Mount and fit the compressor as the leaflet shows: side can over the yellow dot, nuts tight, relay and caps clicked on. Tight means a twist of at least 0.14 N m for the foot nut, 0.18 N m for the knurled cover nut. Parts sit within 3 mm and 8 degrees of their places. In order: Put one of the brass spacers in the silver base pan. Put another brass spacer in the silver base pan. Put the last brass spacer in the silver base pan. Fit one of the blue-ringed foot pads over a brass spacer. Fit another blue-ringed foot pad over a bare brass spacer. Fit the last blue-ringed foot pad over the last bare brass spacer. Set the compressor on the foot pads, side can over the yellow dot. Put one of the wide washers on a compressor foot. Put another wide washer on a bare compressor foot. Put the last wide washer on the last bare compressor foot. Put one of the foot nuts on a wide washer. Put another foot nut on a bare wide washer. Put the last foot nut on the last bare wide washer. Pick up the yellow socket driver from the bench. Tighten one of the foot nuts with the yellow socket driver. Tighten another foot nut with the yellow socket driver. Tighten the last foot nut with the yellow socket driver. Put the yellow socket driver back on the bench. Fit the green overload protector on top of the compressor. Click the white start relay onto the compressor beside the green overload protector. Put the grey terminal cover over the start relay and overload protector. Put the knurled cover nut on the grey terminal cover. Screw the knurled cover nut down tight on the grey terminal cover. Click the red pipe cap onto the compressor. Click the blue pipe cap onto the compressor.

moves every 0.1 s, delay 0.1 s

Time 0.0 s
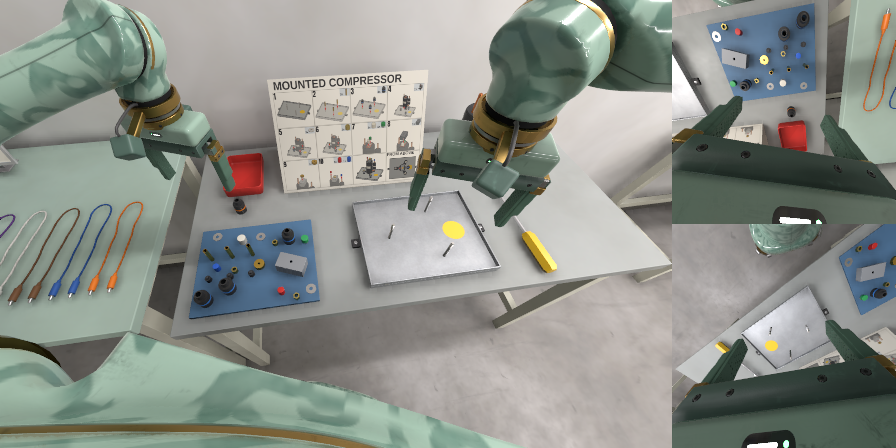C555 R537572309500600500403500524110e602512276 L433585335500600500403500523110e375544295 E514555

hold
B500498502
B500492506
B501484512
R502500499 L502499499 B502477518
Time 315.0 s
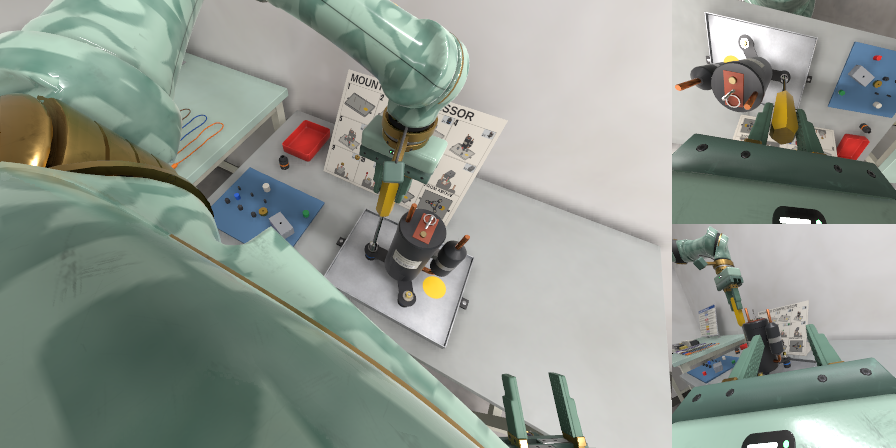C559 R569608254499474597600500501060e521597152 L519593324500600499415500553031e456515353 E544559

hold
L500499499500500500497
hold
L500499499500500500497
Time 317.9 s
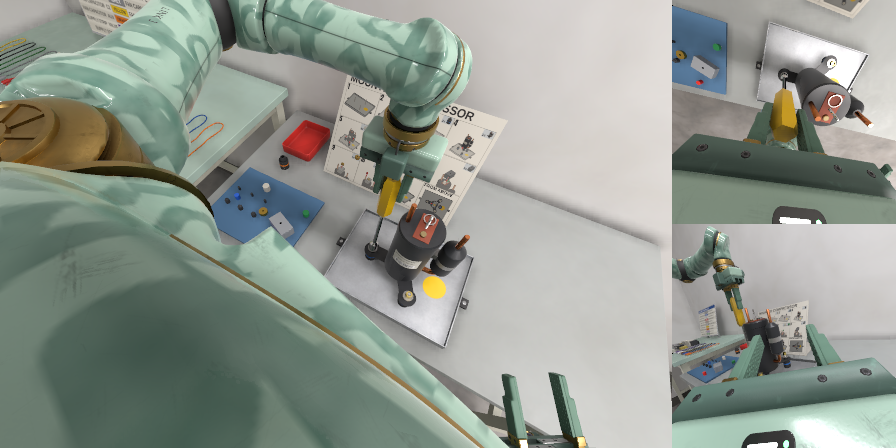C559 R569608254499474597600500501060e521597152 L519593324499600500589501454032e454534355 E544559

hold
hold
hold
L500499500500494500500
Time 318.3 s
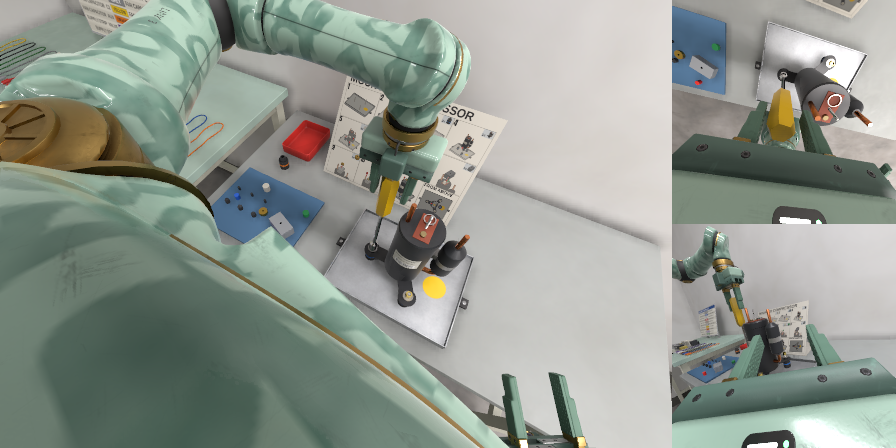C559 R569608254499474597600500501060e521597152 L519593324500600500589500454046e453535355 E544559

L500499500500483500500
L500500500500475500500
L500500500500472500500
L500500500500477500500
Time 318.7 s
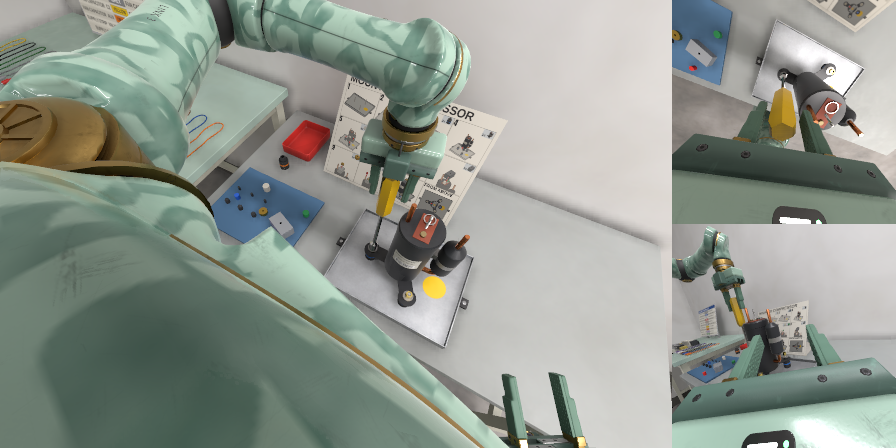C559 R569608254499474597600500501060e521597152 L519593324500600500596500474046e453533355 E544559

hold
L500499500500497500500
hold
L499500500500500500460
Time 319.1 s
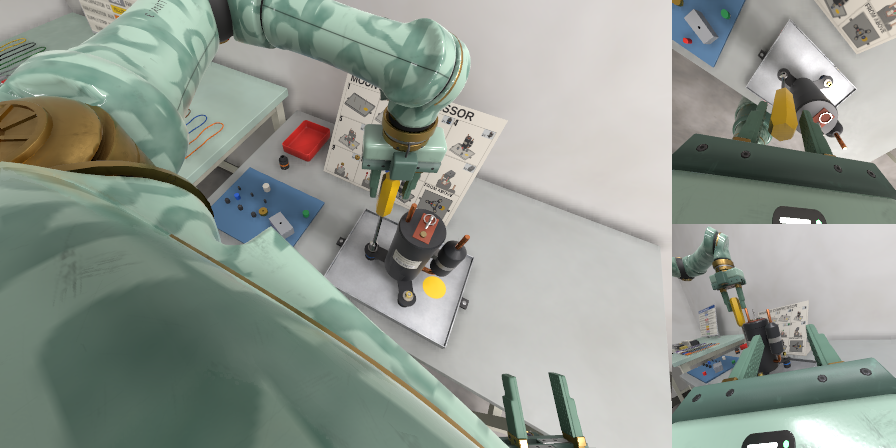C559 R569608254499474597600500501060e521597152 L519593324500600499600500494046e453532355 E544559

L499500499500501500460
L500500499500501500460
L500499500500500500490
L500499500500500500490
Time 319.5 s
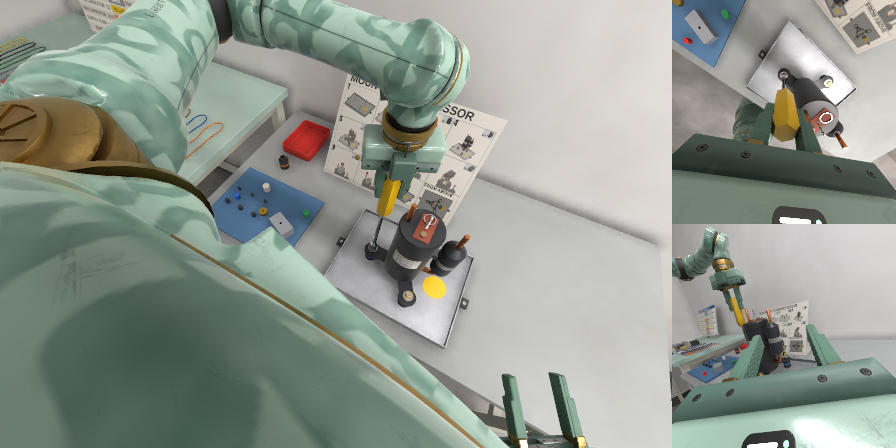C559 R569608254499474597600500501060e522597152 L519593324500600499600500494028e453532355 E544559

L500499500500500500490
L500496500
L500489500
L500483500
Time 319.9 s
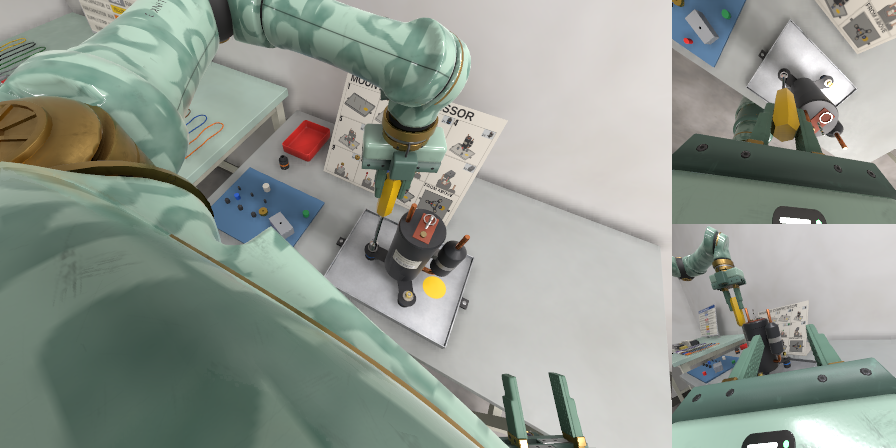C559 R569608254499474597600500501060e521597152 L519592324500600499600500494028e453532355 E544559

L500480499
L500484499
L500492500
hold
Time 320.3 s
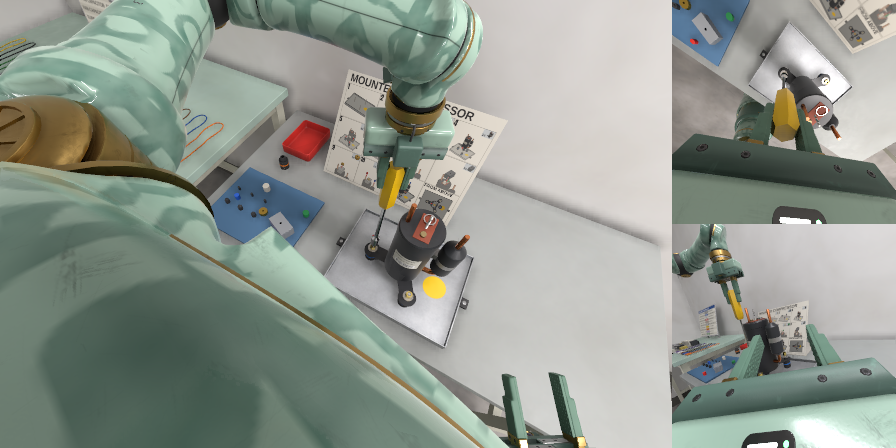C559 R569608254499474597600500501060e521597152 L519585324500600499600500494028e453527355 E544559

hold
hold
L509494508502496500500
L520489517504492500500
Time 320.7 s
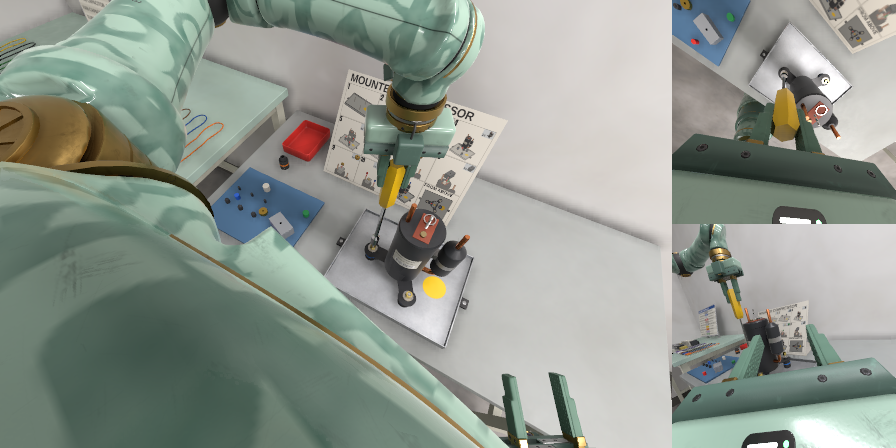C559 R569608254499474597600500501060e521597152 L519585324500600500600500494028e453527355 E544559

L534490520506487499500
L544495517507484498500
L551498505505483497500
L553499492502483496500
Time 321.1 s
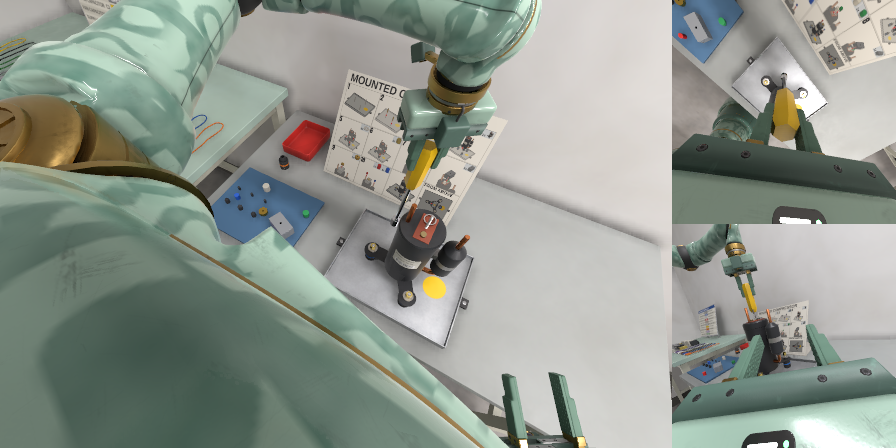C559 R569608254499474597600500501060e521597152 L534582332500600507599499514028e464524354 E544559

L549499481498483497500
L543500476495483499500
L531505474494486500500
L518509476495491500500
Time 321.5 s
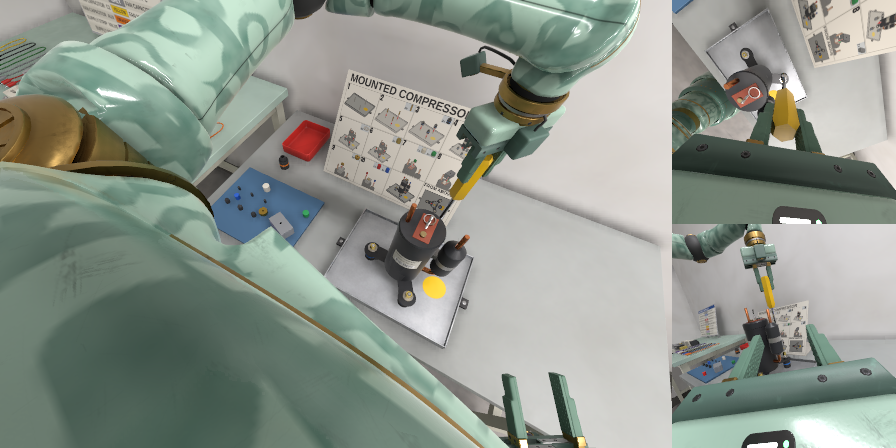C559 R569608254499474597600500501060e521597152 L554582325500600504593498538028e483522348 E544559

L507507485498496500500
L502502495499498500500
L500499499
hold
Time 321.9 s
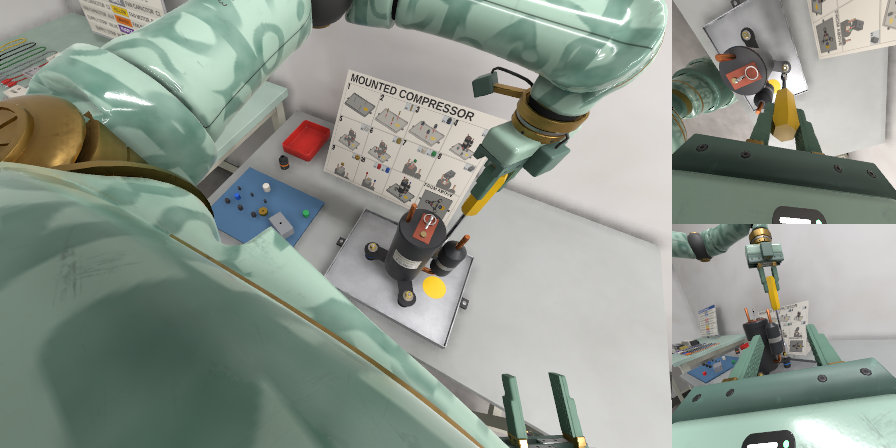C559 R569608254499474597600500501060e521597152 L557585320500600500590500544028e489523345 E544559

L499499500
L497501504
L495502509
L493503511
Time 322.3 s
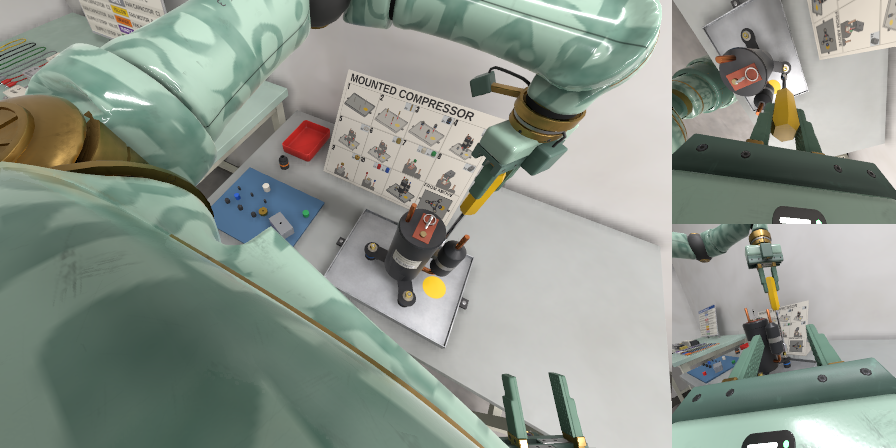C559 R569608254499474597600500501060e521597152 L556585321500600500590500543028e489523345 E544559

L494503510
L496503506
L498502502
L500502500
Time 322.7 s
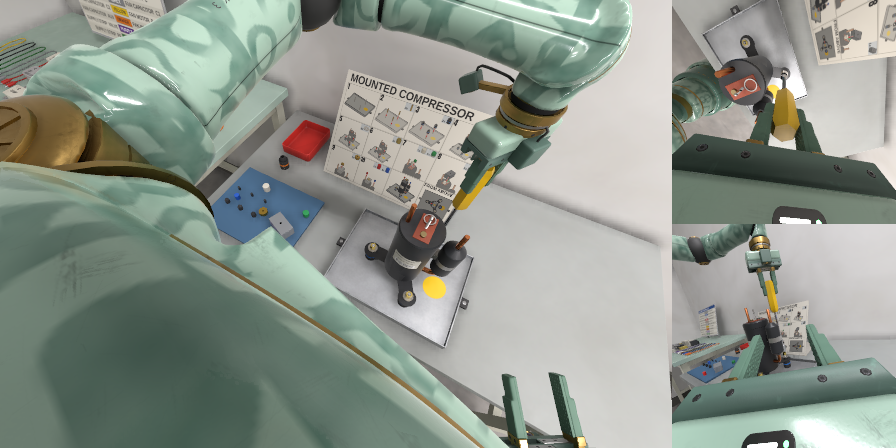C559 R569608254499474597600500501060e521597152 L554587324500600500590500544028e486525347 E544559

L500503500
L500504500
L500504500
L500502499
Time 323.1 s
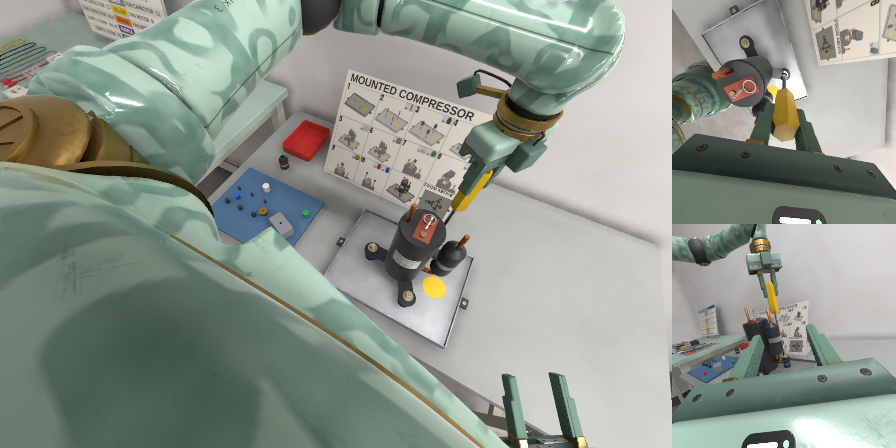C559 R569608254499474597600500501060e521597152 L554588324500600500590500543028e486526347 E544559

hold
hold
hold
L499503500500499500506
L499507500
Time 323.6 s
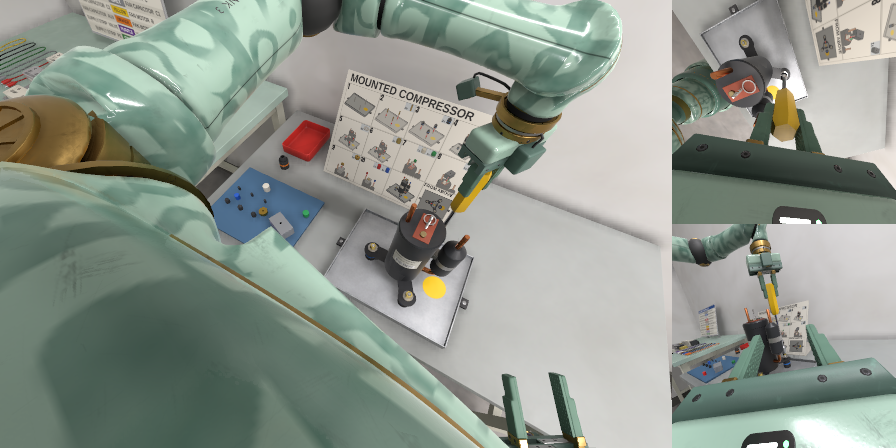C559 R569608254499474597600500501060e521597152 L554589324500600500590500543028e486526347 E544559

L499509501
L499507502500504500500
L499503501500522500500
L499500500500541500500
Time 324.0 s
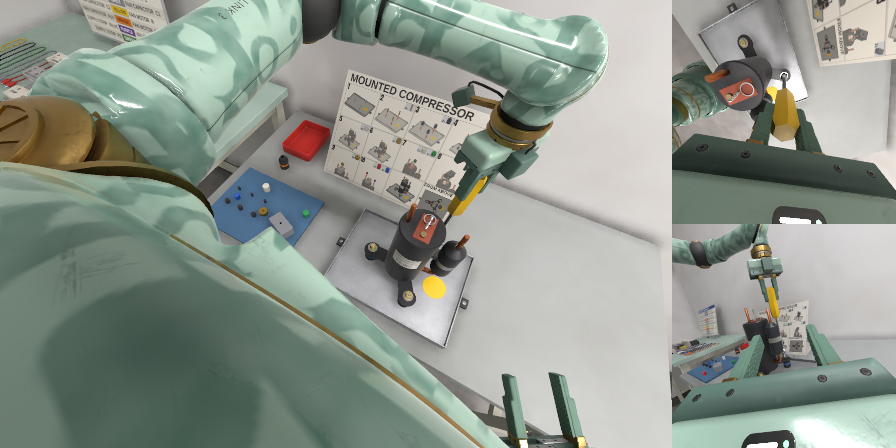C559 R569608254499474597600500501060e521597152 L554592324500600500591500542028e486529347 E544559

L500499500500550500500
L500499500500552500500
L500499500500552500500
L500499499500552500500
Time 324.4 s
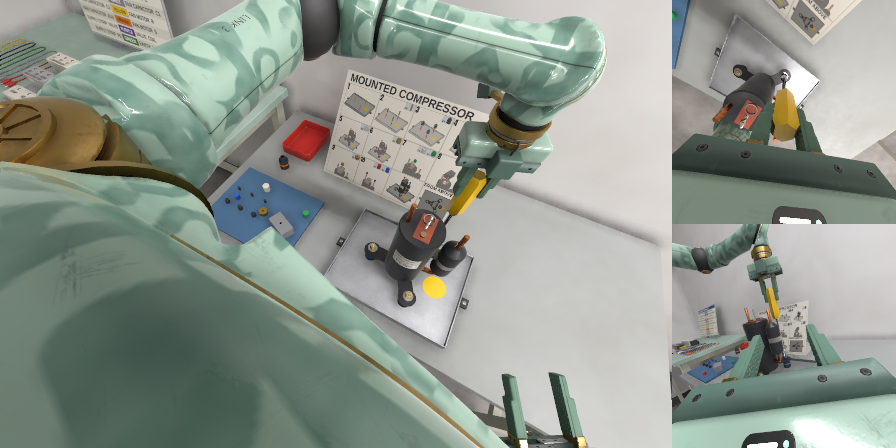C559 R569608254499474597600500501060e521597152 L554593325500600500599500487028e485534347 E544559

L500499499500552499500
L500499499500552499500
L500499500500552499500
L501499500500553499500
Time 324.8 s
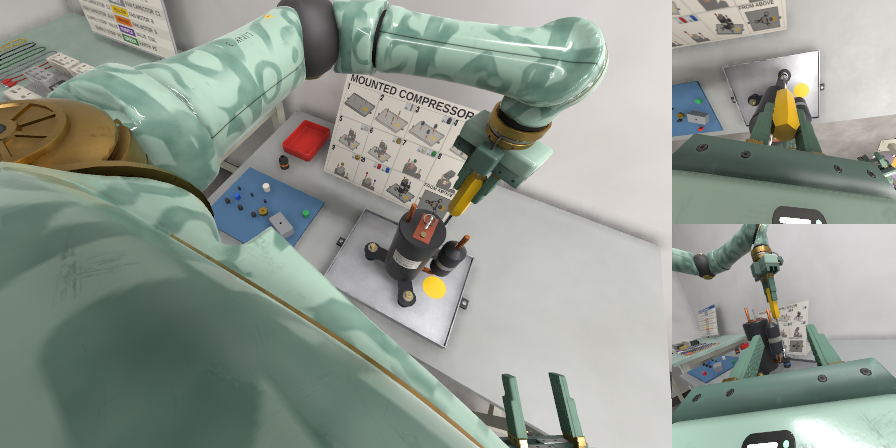C559 R569608254499474597600500501060e521597152 L554593325499600500563501422028e485540347 E544559

L501499499500553499500
L501499499500552500500
L500499499500552500500
L500499500499552500500
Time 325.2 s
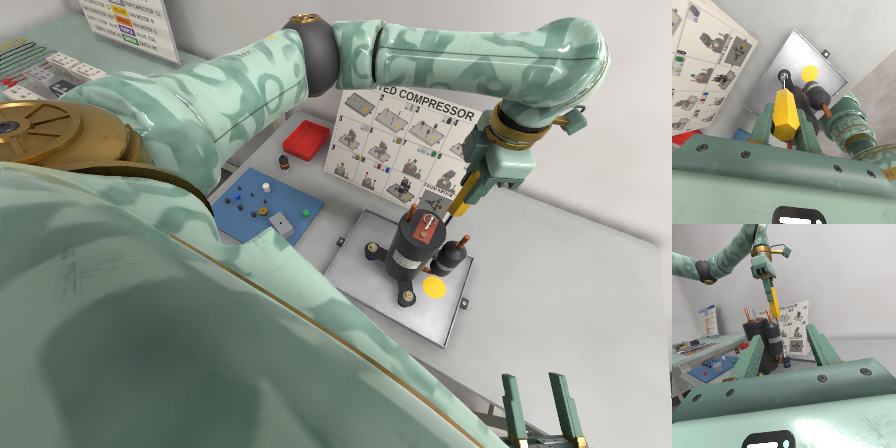C559 R569608254499474597600500501060e521597152 L554593324499600501482501402028e486546346 E544559

L500499500499553499500
L500499499499549499500
L500499499500531499500
hold
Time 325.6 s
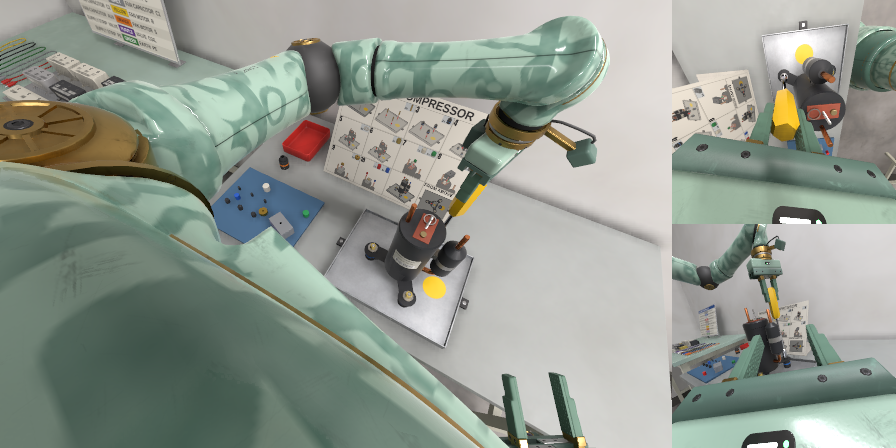C559 R569608254499474597600500501060e521597152 L554593325500600500420500440028e486552344 E544559

L500499500500502500500
hold
hold
L500499499500500500518
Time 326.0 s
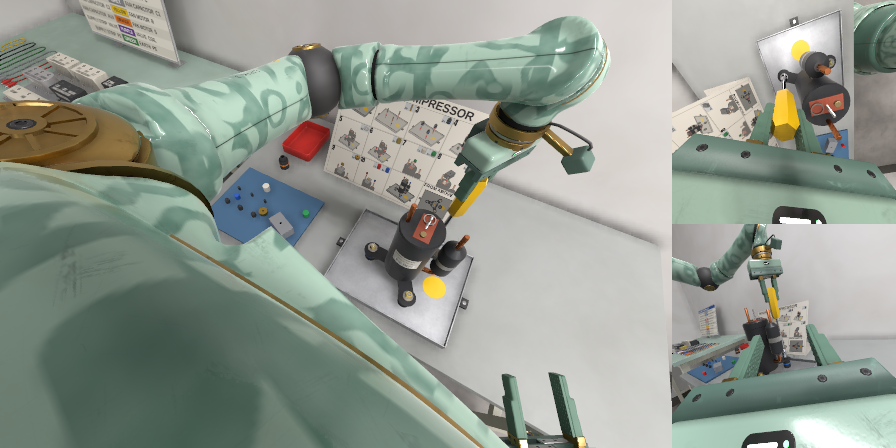C559 R569608254499474597600500501060e521597152 L554593325500600500414500449028e486553344 E544559

hold
hold
hold
L500500500500496500500
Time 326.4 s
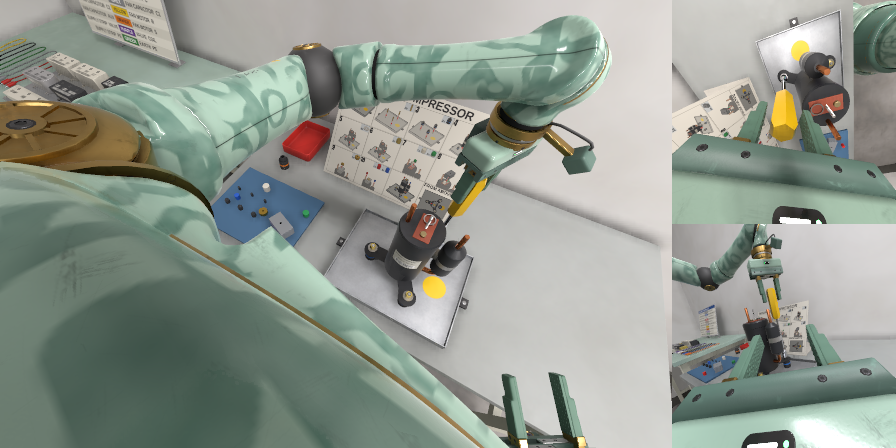C559 R569608254499474597600500501060e521597152 L554592324500600500414500449046e486553344 E544559

L500500500500478500500e499497501
L499500500500459499500
L499500500500448499500
L499499500500446500500
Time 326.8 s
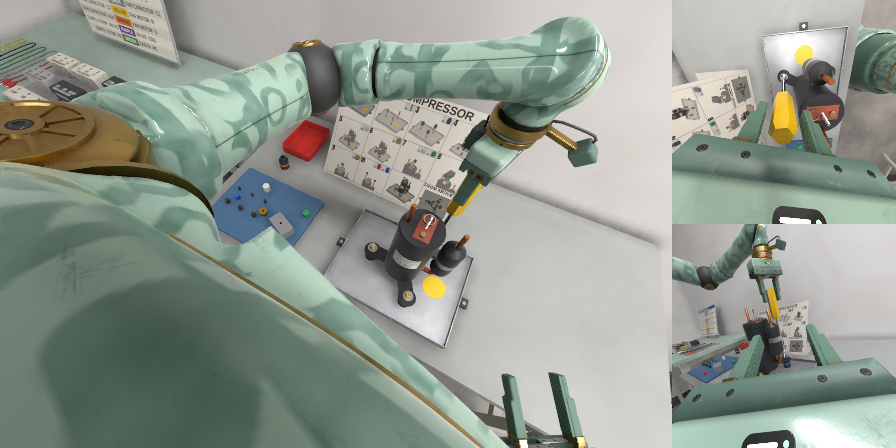C559 R569608254499474597600500501060e521597152 L554593325500600500433500426046e486551345 E544559

L500499500500446500500
L500499500500446500500
L500500500500446500500
L499500500500446500500
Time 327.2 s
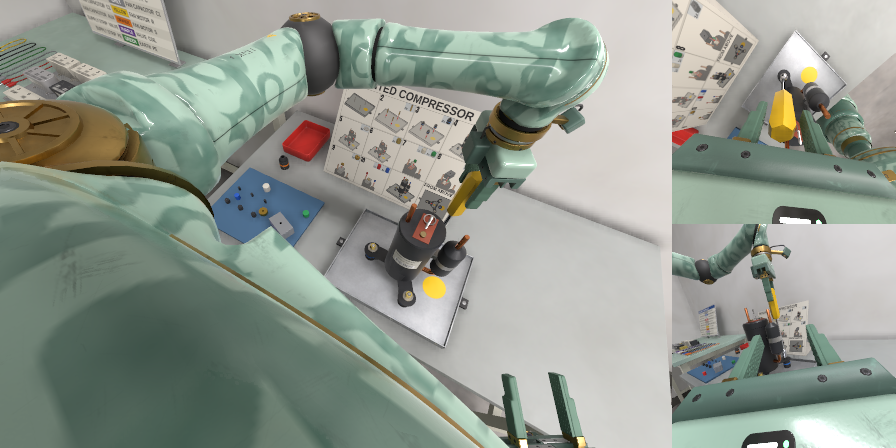C559 R569608254499474597600500501060e521597152 L554593325500600500506500400046e485544346 E544559

L499499500500446499500
L500499500500446499500
L500499500500446500500
L500499500500446500500
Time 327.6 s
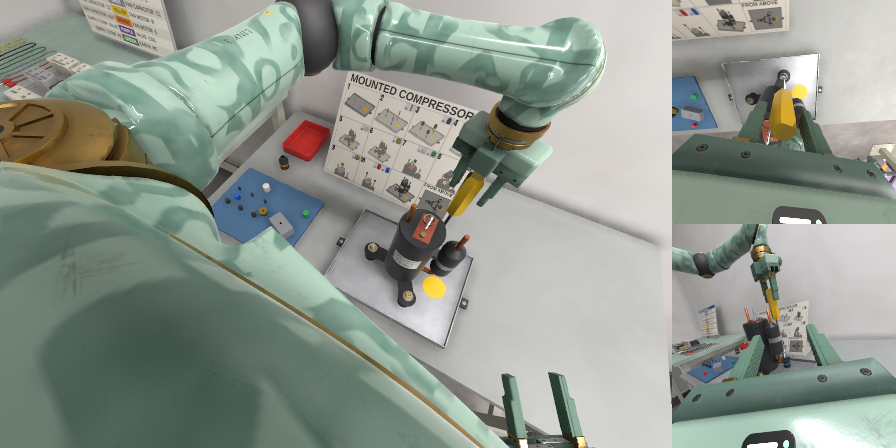C559 R569608254499474597600500501060e521597152 L554593325500600500575500434046e485538347 E544559

L500499499500446500500
L499500499500447500500
L499500500500447500500
L500499500500446499500
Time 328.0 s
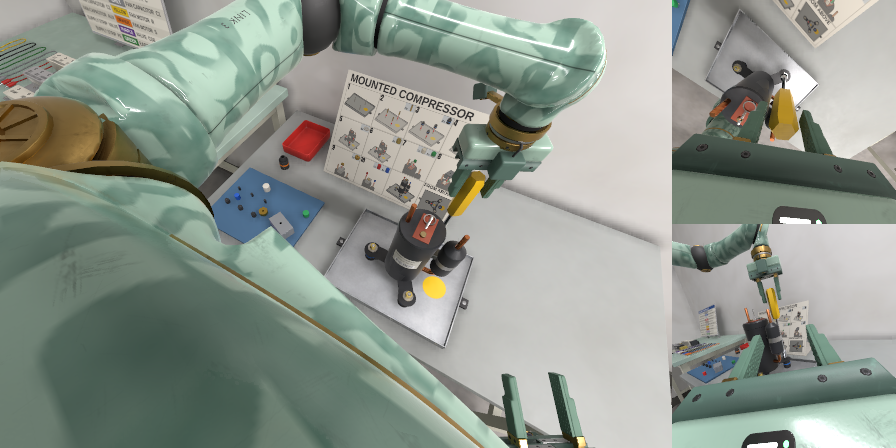C559 R569608254499474597600500501060e521597152 L554593325500600500600500506046e486531347 E544559

L500499500500446499500
L500500500500446500500
L500500500500446500500
L500499500500446500500
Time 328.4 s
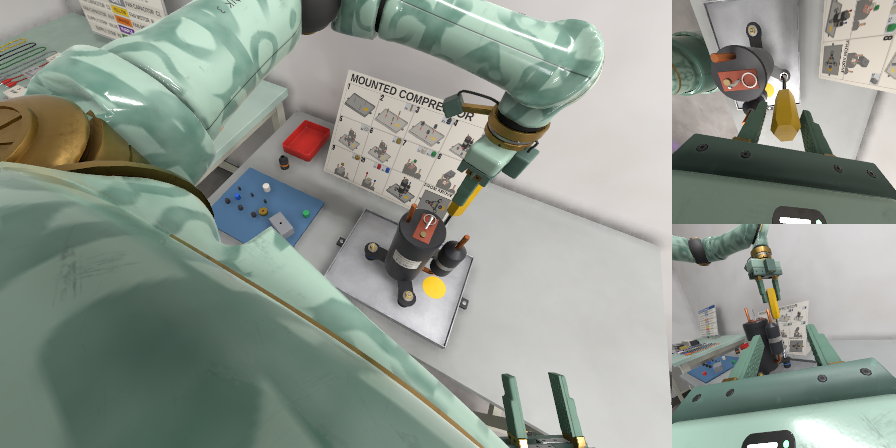C559 R569608254499474597600500501060e522597152 L554593325500600500567500575046e486525347 E544559

L499499499500447500500
L499499500500446500500
L499500500500446499500
L500500500500446499500
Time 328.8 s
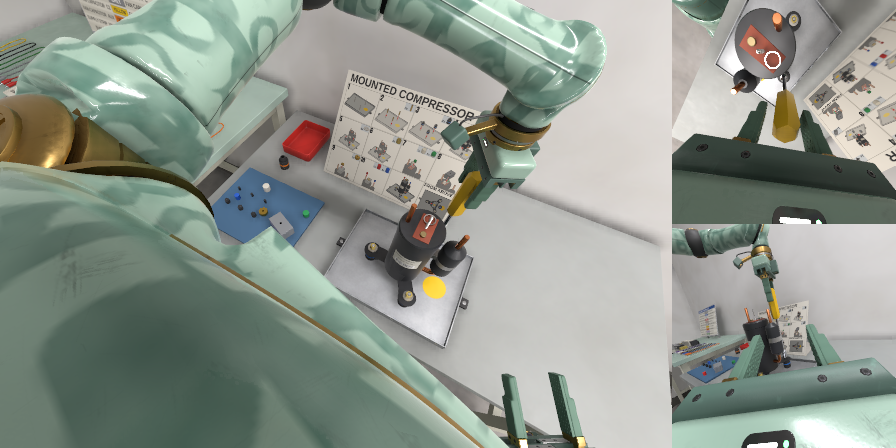C559 R569608254499474597600500501060e521597152 L554593325500600501495499600046e487518345 E544559

L500499500500446500500
L500499500500446500500
L499499500500447500500
L499500499500447499500
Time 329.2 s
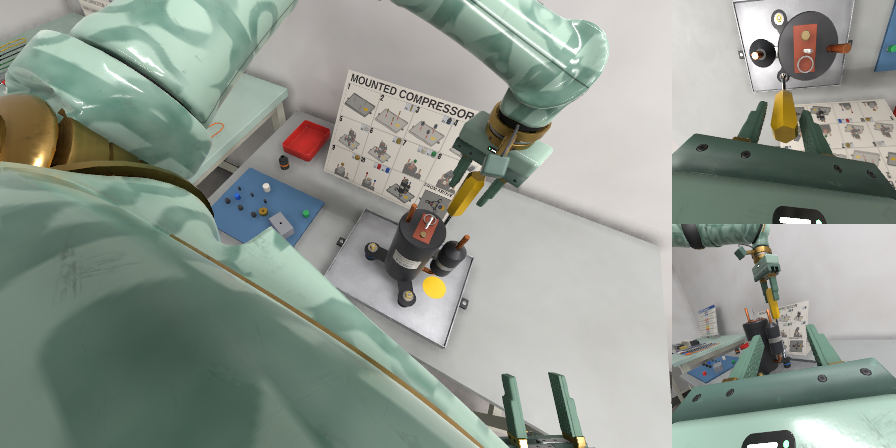C559 R569608254499474597600500501060e521597152 L554593325500600501425499566046e489512342 E544559

L500499500500446499500
L500499500500446500500e503492495
L500499500500446500500
L499500500500450500500
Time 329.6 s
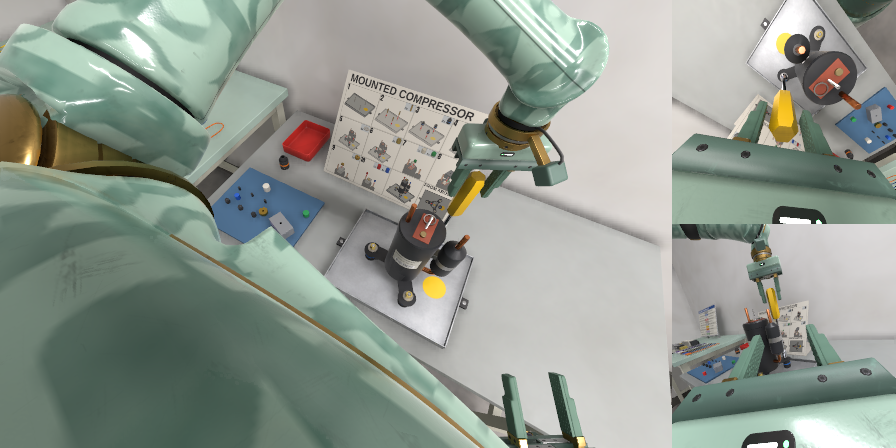C559 R569608254499474597600500501060e521597152 L554593325500600500400500494046e490506339 E544559

L499499500500468500500
L500500499500488500500
L500500500
hold
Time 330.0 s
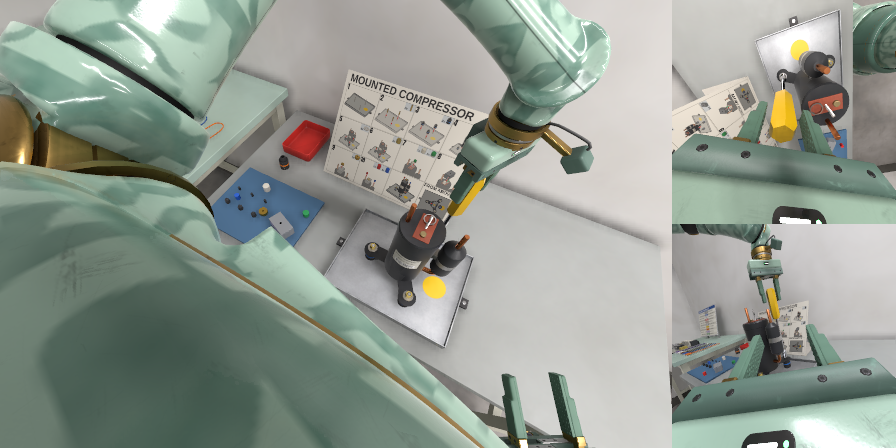C559 R569608254499474597600500501060e521597152 L554593325500600500414500448046e492502337 E544559

L499499500500501500497
hold
L500500500500500500497
L500500500
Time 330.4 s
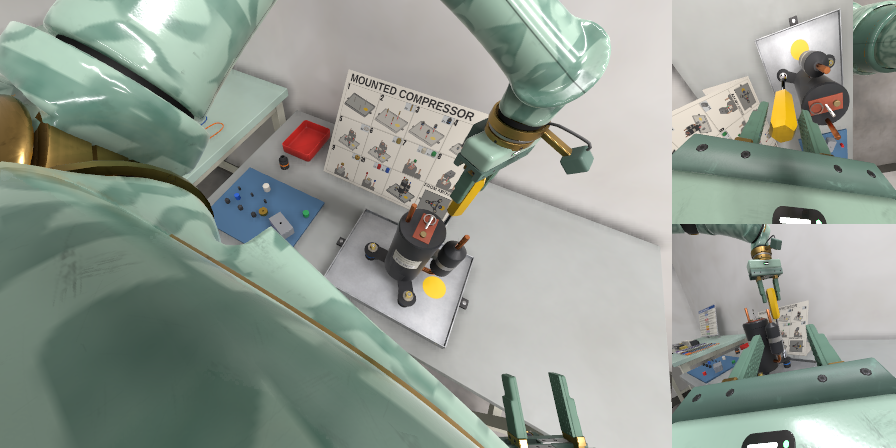C559 R569608254499474597600500501060e521597152 L554592325500600500414500449043e492502337 E544559

L500500500500500500497
hold
L500500500500500500497
hold
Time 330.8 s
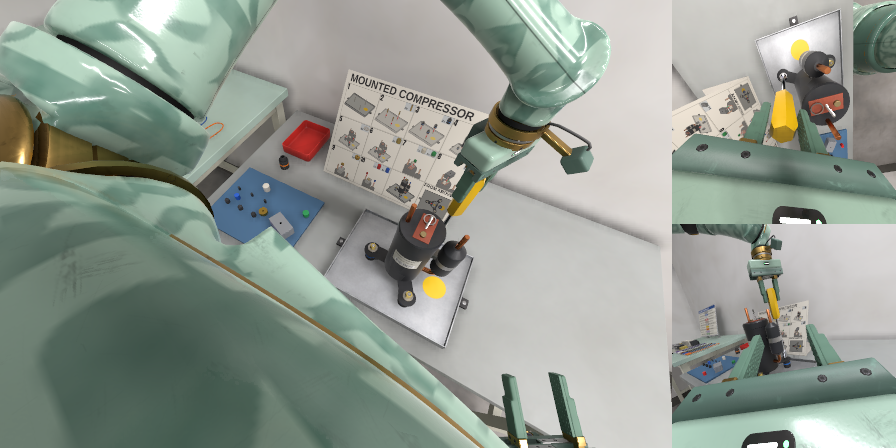C559 R569608254499474597600500501060e521597152 L554593325500600500414500449037e492503337 E544559

L499499500500500500497
hold
L500499500500500499497
L500500499
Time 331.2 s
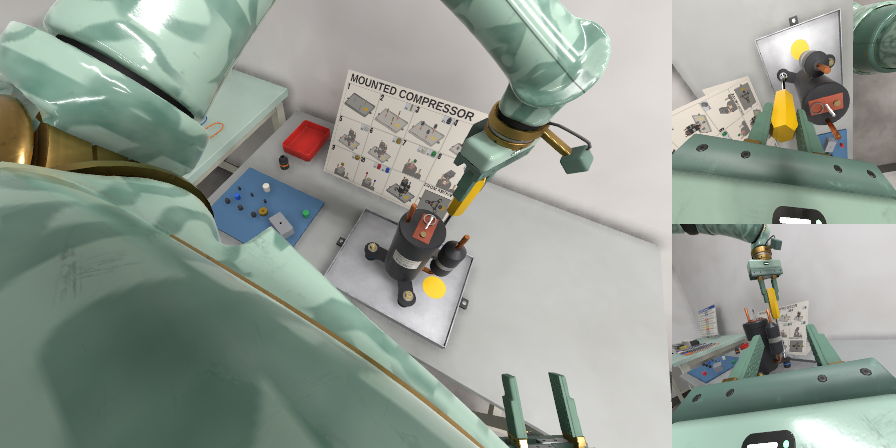C559 R569608254499474597600500501060e521597152 L554592325500600500414500449031e491502337 E544559

L500500499500500500497
hold
L499500500500500501497
L499500500
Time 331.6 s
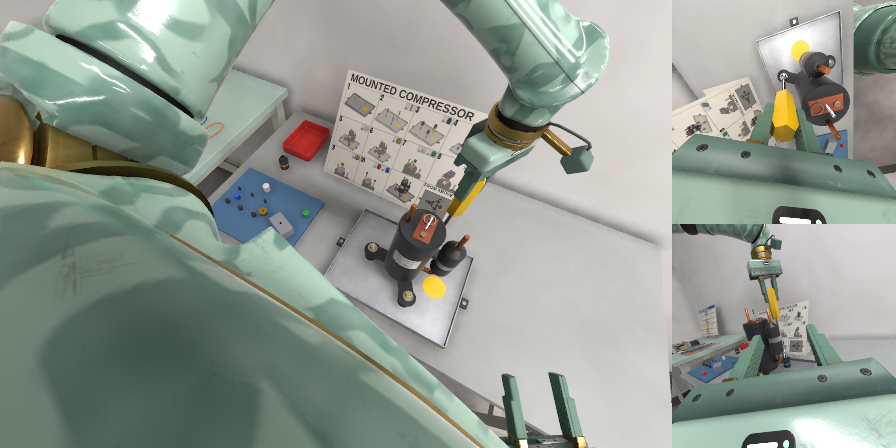C559 R569608254499474597600500501060e521597152 L554592325500600500414500449028e491502337 E544559

L499500500500504500500
L499500500500523500500
L500500500500544501497
L500500500500556501500
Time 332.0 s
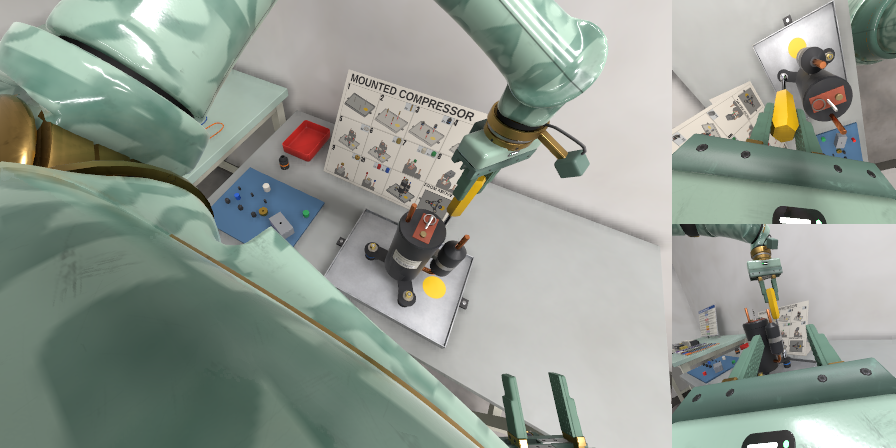C559 R569608254499474597600500501060e521597152 L554592325501600500408501460028e491504338 E544559

L500500500500558500500
L499500499500557500500
L500500499499557500500
L500500500499557501500
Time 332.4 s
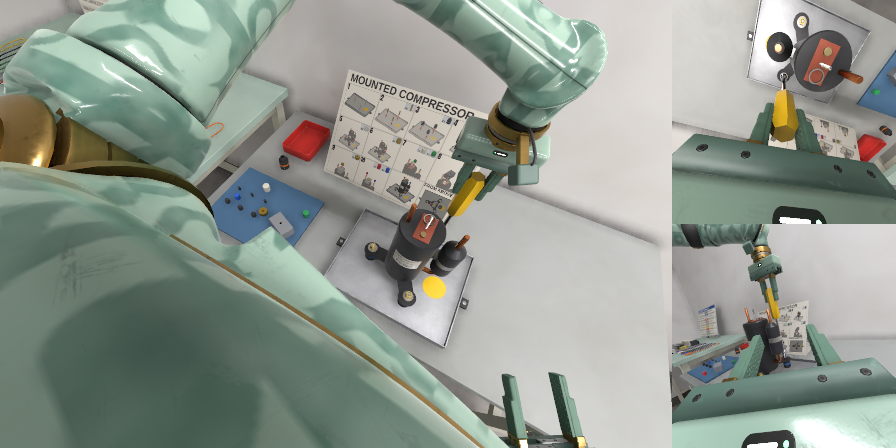C559 R569608254499474597600500501060e521597152 L554592325500600501413500549028e488512343 E544559

L500500500499557501500
L500500499500557500500
L500500499500558500500
L500500499499558500500
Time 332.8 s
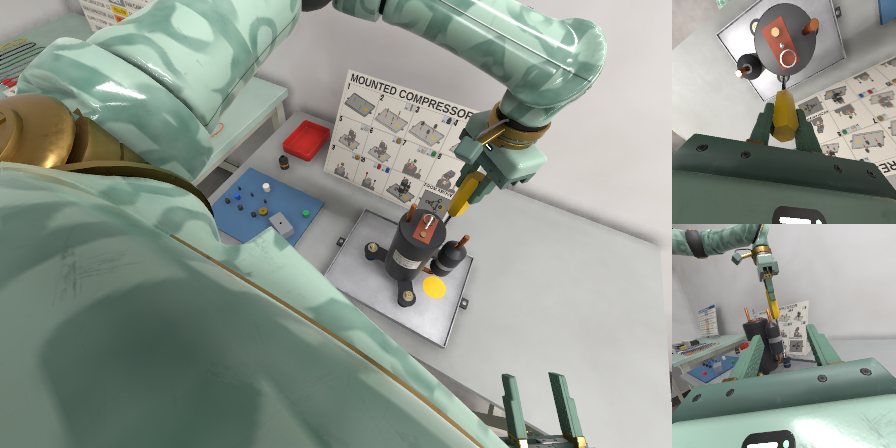C559 R569608254499474597600500501060e521597152 L554593325500600501478499598028e487520345 E544559

L500500500499558500500
L500500499499557500500
L500500499500557500500
L500500499500558500500
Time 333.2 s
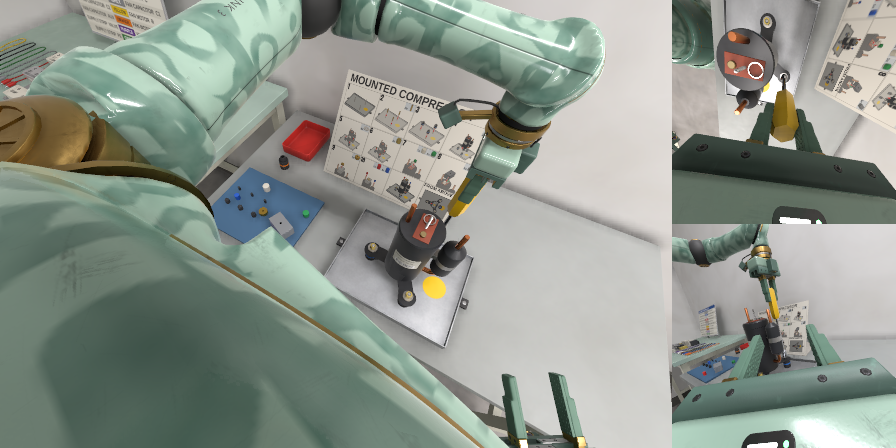C559 R569608254499474597600500501060e521597152 L554593325500600500558500581028e486527347 E544559

L500500499499558500500
L500500499499557500500
L500500499500557500500
L500500499500558500500
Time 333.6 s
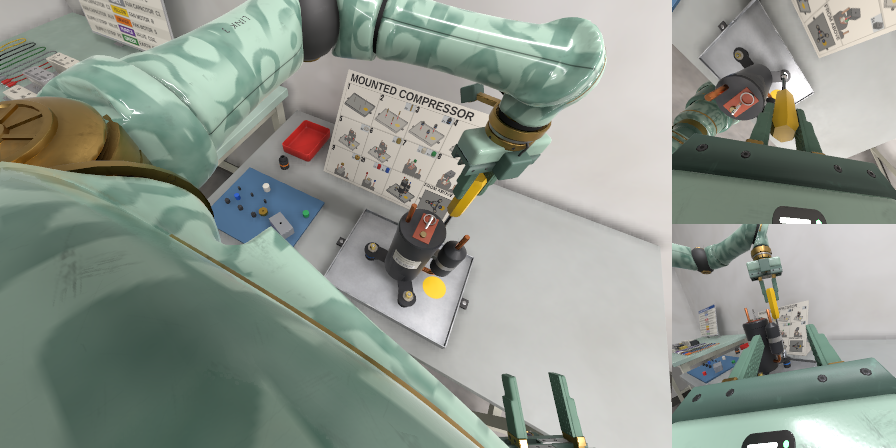C559 R569608254499474597600500501060e521597152 L554593325500600500599500512028e485534347 E544559

L500500500500558500500
L500500500500557500500
L500499500500557500500
L501499499500558500500
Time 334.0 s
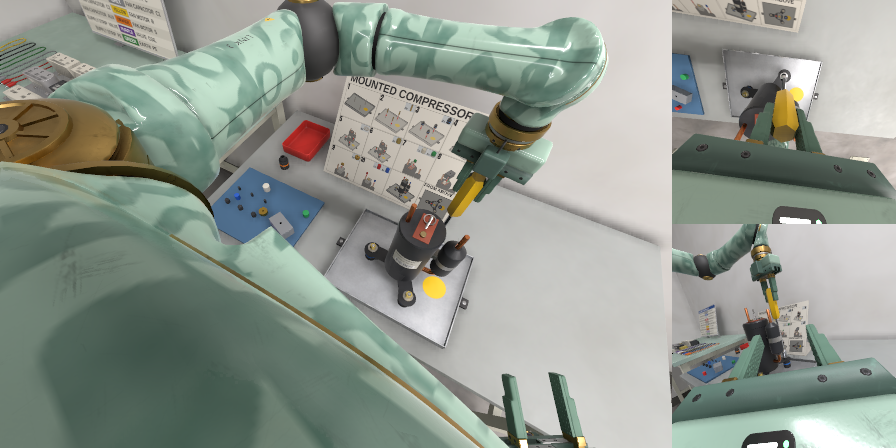C559 R569608254499474597600500501060e521597152 L554593325500600500575501434028e485540347 E544559

L501499499500558500500
L500499499499558500500
L500499500499557500500
L500499500499557500500
